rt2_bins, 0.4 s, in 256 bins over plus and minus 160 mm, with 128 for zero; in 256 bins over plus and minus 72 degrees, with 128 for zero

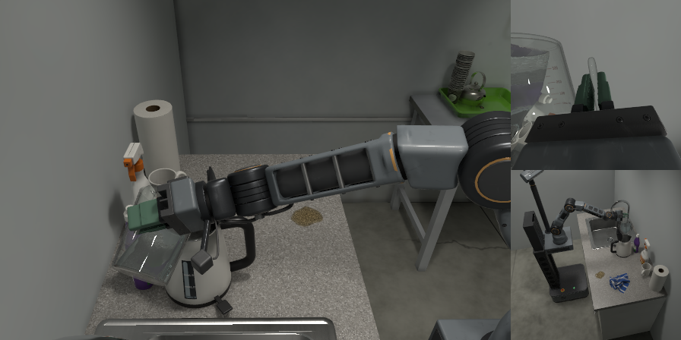R 725 -110 339, 97 12 -21, 13 47 87, 10. Camera 546 368 784, -1 -81 -59, -100 1 0

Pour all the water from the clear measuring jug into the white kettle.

0 130 119 134 135 126 124 255
